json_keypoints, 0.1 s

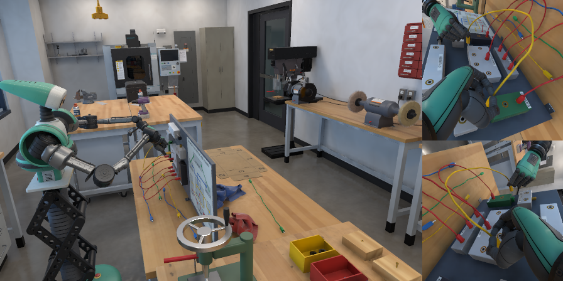R 586 -11 233, 52 3 -85, -7 100 -1, 0, tips 17 39 106, 19 51 108, 6 44 64, -10 42 58, -22 41 52. L 586 250 218, 65 5 -76, -6 100 1, 0, tips 18 -38 106, 20 -52 108, 7 -45 65, -10 -42 58, -22 -42 52. Base. Camera 374 -1691 854, 27 91 -31, 96 -29 -4
{"right": {"points": [523.5, -15.2, 335.0, 587.1, -21.1, 232.9, 585.6, -1.2, 232.8], "thumb": [17.2, 39.1, 106.1], "index": [19.2, 51.4, 107.8], "middle": [6.5, 44.4, 64.5], "ring": [-10.2, 41.9, 57.8], "little": [-21.8, 40.8, 52.3]}, "left": {"points": [507.9, 243.6, 309.2, 585.1, 259.7, 218.2, 586.4, 239.7, 218.0], "thumb": [17.9, -37.8, 106.5], "index": [19.7, -51.7, 108.3], "middle": [6.7, -44.6, 65.0], "ring": [-10.3, -41.9, 58.2], "little": [-21.5, -41.5, 52.5]}, "base": [0.0, 0.0, 0.000]}

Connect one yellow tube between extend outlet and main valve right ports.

{"right": {"points": [523.7, -13.6, 326.0, 587.3, -20.8, 224.0, 586.4, -0.8, 224.0], "thumb": [17.9, 42.7, 104.1], "index": [19.9, 47.9, 105.7], "middle": [6.4, 44.8, 64.0], "ring": [-10.3, 42.1, 57.3], "little": [-21.5, 40.7, 52.3]}, "left": {"points": [508.8, 243.8, 299.8, 586.0, 260.0, 208.9, 587.3, 239.8, 208.6], "thumb": [17.7, -41.9, 104.4], "index": [20.2, -47.6, 106.1], "middle": [6.7, -44.6, 64.4], "ring": [-10.4, -41.9, 58.2], "little": [-21.2, -41.6, 52.1]}, "base": [-0.1, -0.1, 0.000]}
